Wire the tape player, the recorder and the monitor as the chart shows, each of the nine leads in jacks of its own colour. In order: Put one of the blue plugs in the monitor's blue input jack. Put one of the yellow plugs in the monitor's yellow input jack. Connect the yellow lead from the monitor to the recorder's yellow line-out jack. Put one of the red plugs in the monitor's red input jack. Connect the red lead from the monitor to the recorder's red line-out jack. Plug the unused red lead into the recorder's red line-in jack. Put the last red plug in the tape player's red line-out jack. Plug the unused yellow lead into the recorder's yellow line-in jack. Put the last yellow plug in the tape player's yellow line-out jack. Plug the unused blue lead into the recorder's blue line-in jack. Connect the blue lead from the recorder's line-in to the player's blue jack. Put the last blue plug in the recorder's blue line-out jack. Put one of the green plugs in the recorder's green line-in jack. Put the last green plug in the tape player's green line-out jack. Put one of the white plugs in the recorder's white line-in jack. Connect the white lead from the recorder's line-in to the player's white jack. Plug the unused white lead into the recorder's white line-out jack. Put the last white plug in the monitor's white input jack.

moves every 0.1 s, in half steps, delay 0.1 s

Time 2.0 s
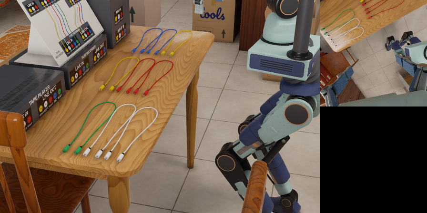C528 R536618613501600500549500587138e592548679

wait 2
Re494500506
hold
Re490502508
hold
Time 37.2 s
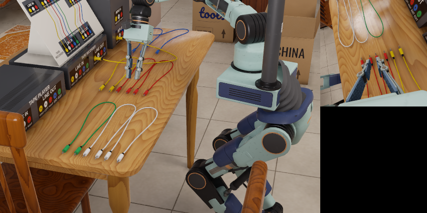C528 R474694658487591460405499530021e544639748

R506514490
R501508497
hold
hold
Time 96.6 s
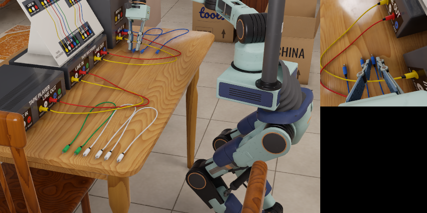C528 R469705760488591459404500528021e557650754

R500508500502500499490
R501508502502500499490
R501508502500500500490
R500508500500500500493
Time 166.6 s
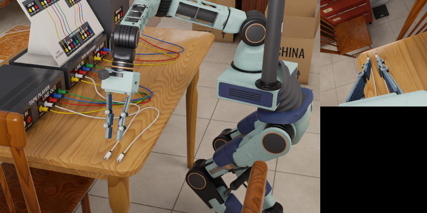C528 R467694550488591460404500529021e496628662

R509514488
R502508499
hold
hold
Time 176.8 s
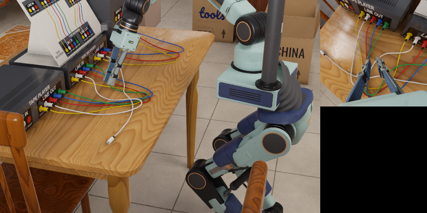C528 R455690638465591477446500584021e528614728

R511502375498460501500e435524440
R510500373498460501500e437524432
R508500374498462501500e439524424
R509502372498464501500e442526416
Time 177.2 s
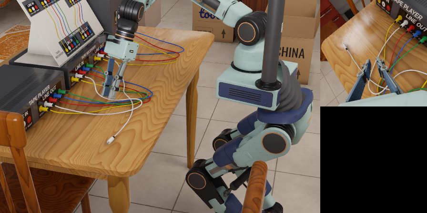C528 R457690607474591467421500561021e510619709

R510502373498466501500e446526411
R511508380498470501500e454524409
R509516389498474501500e462528416
R507522409498482501500e471528427
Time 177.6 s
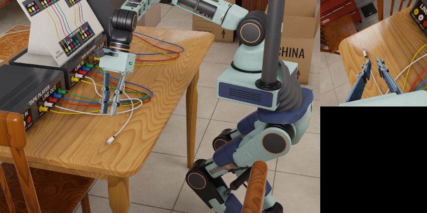C528 R458692583482591462410500544021e502623694

R505524435499490503500e481520446
R503522464499496503500
R502514487
R499506498
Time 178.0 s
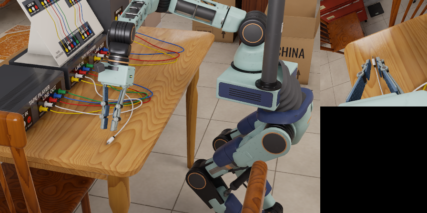C528 R460696571484591461407500537021e497628681

R499502503
R499502503
hold
hold
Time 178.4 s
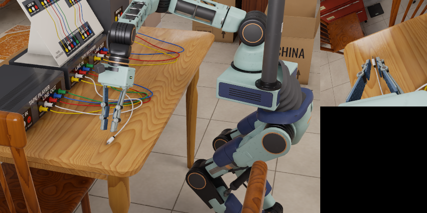C528 R459697571484591461407500537021e497628682

R503496501500496500500
R506494503500492500500
R505498502
R503504501
hold
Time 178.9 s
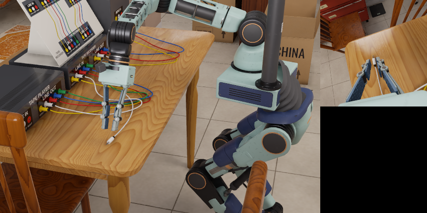C528 R460696572485591460406500534021e497629682

R500502500
hold
hold
R501518502502506499500
R503536501501512497500
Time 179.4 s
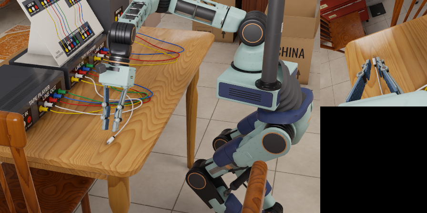C528 R460697572485591460406500534021e497629682

R502540499499510498500
R500532500500504500500e496516500
R501524502
R502518499
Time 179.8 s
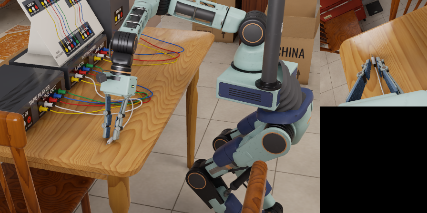C528 R461705572484591462408501540021e496631682

hold
R500508500
R500508500500500500490
R500508500500500500490
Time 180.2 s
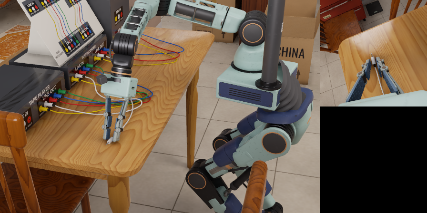C528 R461706572483591461408500540020e496631682

R500508500502500499490
R500506500502500499494
R500506500500500500494
R498506501500500500494
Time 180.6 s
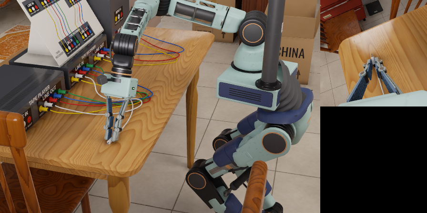C528 R461706572484591461408500540011e496631682

hold
hold
R499480503500502500500
R499452507500504500500
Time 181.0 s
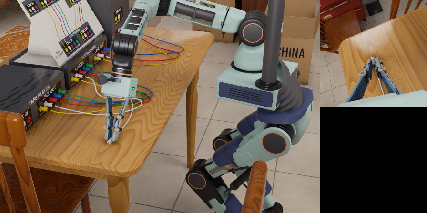C528 R461705572483591462408500540011e497630682

R503422526500508500500e516460521
R506414552502512499500e524458544
R508436585499514498500
R508464610499516498500
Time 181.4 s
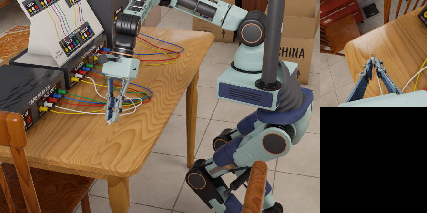C528 R462690580481591463411500546011e500624687

R509486623500518500500e549476601
R510498625502520499500e554486601
R510502625502520499500e560490595
R509502628501522497500e569488592
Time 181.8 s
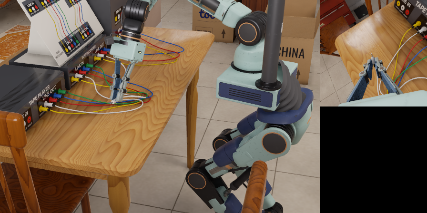C528 R464687609475591466420500560011e514617714

R511502627501524497500e574492587
R511502627502524499500e580496581
R510502625502524499500e582498573
R510502625502526499500e586498569
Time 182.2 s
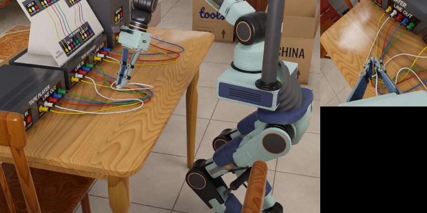C528 R466687633470591470430500571011e527616728

R510502625502526499500e589500561
R510502625502526499500e593502556
R510504625502526499500e591506548
R511502622500526500500e589510540
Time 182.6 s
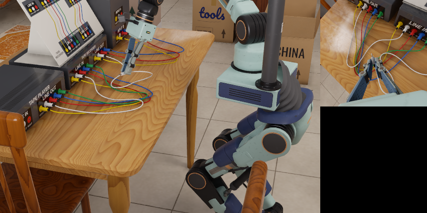C528 R469688663464591477447500585011e551617744

R511502622500526500500e586508532
R512502624502528499500e582506523
R510502625502528499500e579508518
R510500625502528499500e574508514
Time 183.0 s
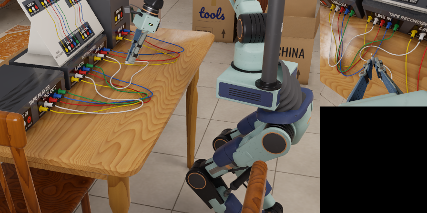C528 R471688689460591485465501594011e570620751

R511500622502526499500e568508510
R510502620502526499500e561508507
R510502625502526499500e556510506
R510502625502526499500e548510503
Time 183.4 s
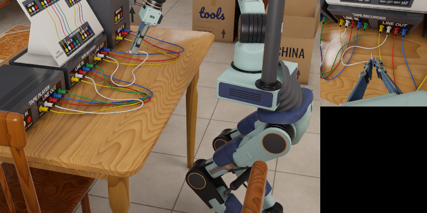C528 R473688713459591492482501598011e581622752

R511502622503526501500e542510502
R511502622501524502500
R510500620500524500500
R509502623502522499500e519508501
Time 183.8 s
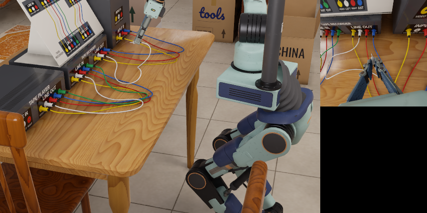C528 R476689742458591500502501600011e592625753

R509502623503522501500e511514503
R508502621503522501500e505514504
R495510618502520499500e485516506
R477520611502518499500e462520510
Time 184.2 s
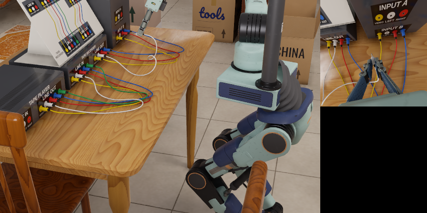C528 R477689769459591507517501598011e592629754

R454532590502516499500e441522510
R438538562503514501500e433522507
R442536535503510501500e438520505
R454526516
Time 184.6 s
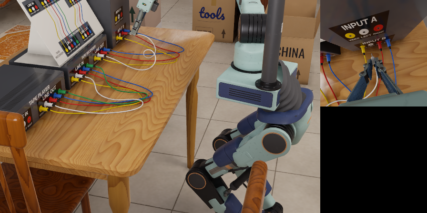C528 R466697784460591510527501596011e579634756

R471512505
R485504502
R496498500
R497498499
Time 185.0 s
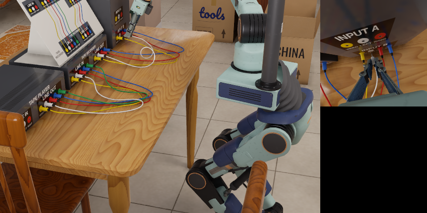C528 R462698785460591511527500596011e575635756

hold
hold
hold
R494500501500502500500
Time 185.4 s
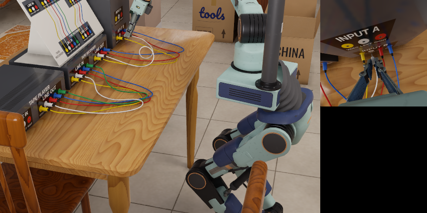C528 R462698785460591511527500596011e575635756

R488500502
R488500502501502502500
R489500501
R490500503
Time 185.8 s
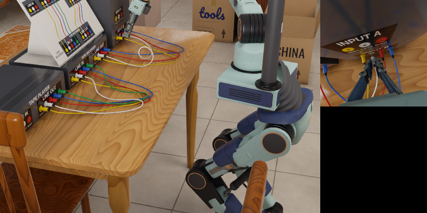C528 R460698785459591512529500596011e573635756

R488498502
R490498503
hold
hold
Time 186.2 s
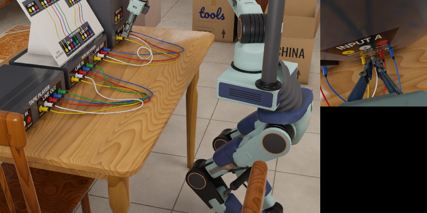C528 R459698786460591512529500596011e571635755

hold
R488500502
R480500504
R478502505
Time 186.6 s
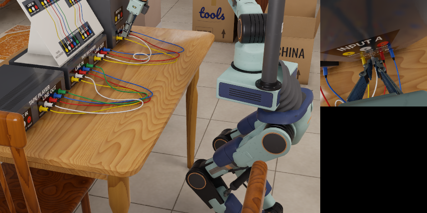C528 R458698786460591512529500596011e570635755

R476500506
R478500505
hold
R492498502
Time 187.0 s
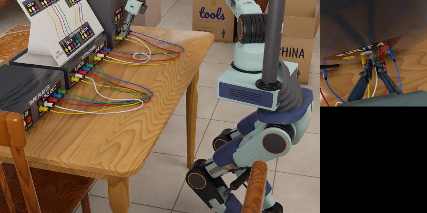C528 R456699786461591512529500596011e567635755

R498498501e509506504
R502498499
R503498498
hold
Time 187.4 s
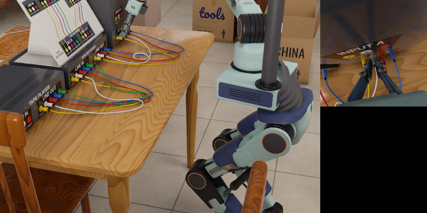C528 R456699786459590512529500596011e570636755

R503498498
hold
hold
R503498498499500498510
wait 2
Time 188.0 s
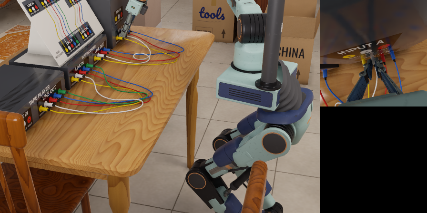C528 R457698786459590512529500596017e570635755

hold
R508488498500500500505
R522468495
R540442489500500500540
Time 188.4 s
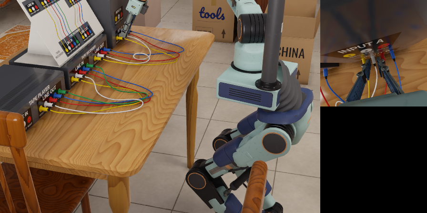C528 R458697786459591512529500596026e572633755

R558424481500500500540e559462495
R574412477498500501540e573460491
R583412477498500501540e578454484
R581416478499498498540e573456480
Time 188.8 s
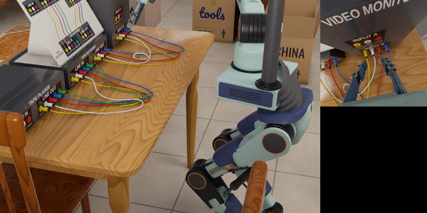C528 R471680782459590512529500596064e587624753

R574424477499498498540e564464480
R558442481497500499540
R542460488497500499538
R522478495
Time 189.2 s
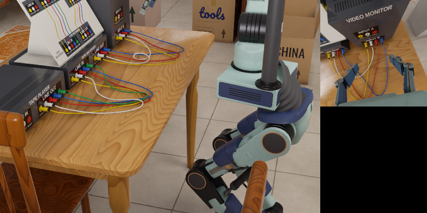C528 R485666778459590513529500596114e598618750

R510492497
hold
R500500500
hold
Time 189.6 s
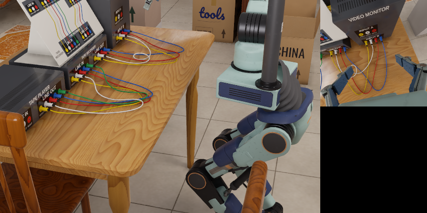C528 R488663777459590512529501596138e600617749

hold
hold
hold
hold
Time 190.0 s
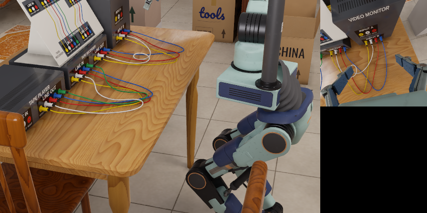C528 R488663777459591512529501596137e600617749

hold
hold
hold
hold
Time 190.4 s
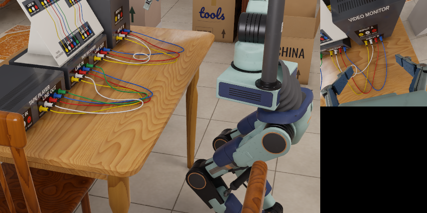C528 R488663777459591512529501596137e600617749

done
